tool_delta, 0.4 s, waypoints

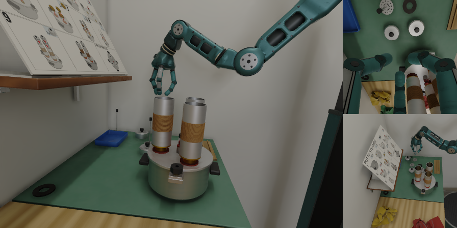R -37 75 722, -3 99 -10, 78 -4 -63, 31, tips 0 -23 152, 21 12 152, -21 12 152. Base. Camera 341, 2 22 97, 100 -7 0

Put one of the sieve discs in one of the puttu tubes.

R532419531504511506499t500499500i499500500m501500500 B500500500
